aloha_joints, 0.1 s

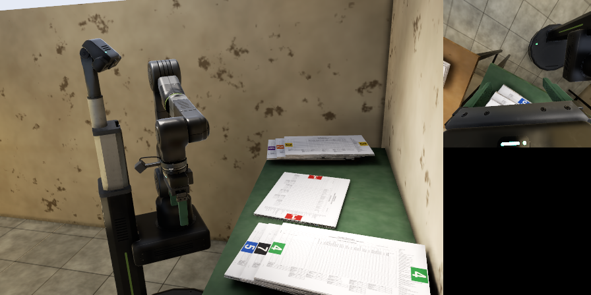R joints 89 19 79 0 82 -89, 0 -447 1067, 0 0 -100, 0 100 0, 110. Torso joints 387. Base. Camera -160 -1372 1562, 29 90 -33, 94 -32 -6
[1.559, 0.332, 1.373, 0.000, 1.438, -1.559, 1.00, 0.387, 0.000, 0.000, 0.000]

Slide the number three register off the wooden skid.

[1.559, 0.328, 1.376, 0.001, 1.437, -1.559, 1.00, 0.387, -0.003, 0.023, -0.056]
